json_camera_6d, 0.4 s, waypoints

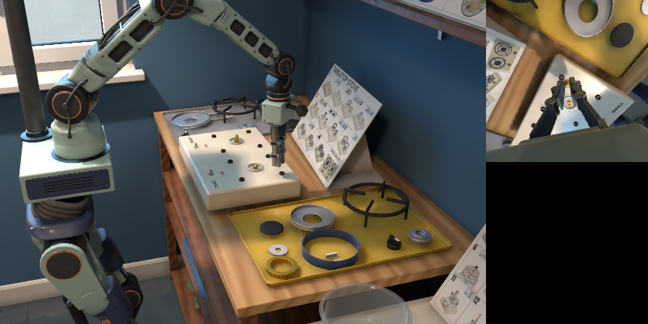R 102 -11 1631, 2 90 44, -47 40 -79, 14. Base. Camera 1667, -1 -90 -44
{"arm": {"position": [0.102, -0.011, 1.631], "rotation": [0.885, 0.189, -0.426, -0.466, 0.399, -0.790], "gripper": 0.014}, "base": [0.000, 0.000, 0.000]}

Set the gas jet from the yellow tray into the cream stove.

{"arm": {"position": [0.058, -0.028, 1.658], "rotation": [0.973, -0.113, 0.202, 0.231, 0.430, -0.873], "gripper": 0.000}, "base": [0.000, 0.000, 0.000]}
